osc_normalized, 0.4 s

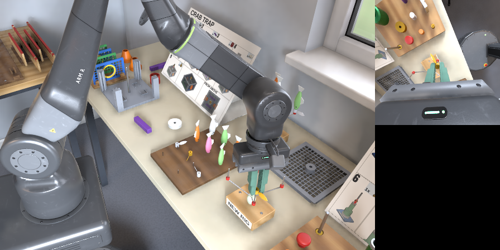R 504 -204 941, -2 -12 -99, -99 16 0, 10. Base. Camera 168 -626 1548, 28 72 -64, 93 -36 1

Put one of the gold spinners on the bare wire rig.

[-0.003, 0.010, -0.027, 0.000, 0.000, 0.000, 0.87, 0.000, 0.000, 0.000]
